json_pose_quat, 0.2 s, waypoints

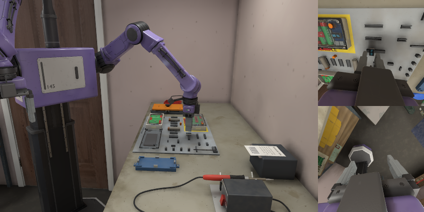R 415 -280 229, 0 0 -100, 0 -100 0, 94. L 535 398 55, -7 8 -99, 50 -86 -10, 24. Base. Camera 1125 -410 439, -67 69 -27, 72 70 -1
{"right": {"position": [0.415, -0.280, 0.229], "rotation": [0.000, 1.000, 0.000, 0.000], "gripper": 0.094}, "left": {"position": [0.535, 0.398, 0.055], "rotation": [0.046, -0.964, -0.260, 0.022], "gripper": 0.024}, "base": [0.000, 0.000, 0.000]}

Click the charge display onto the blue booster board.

{"left": {"position": [0.534, 0.399, 0.050], "rotation": [0.002, -0.944, -0.331, 0.002]}}
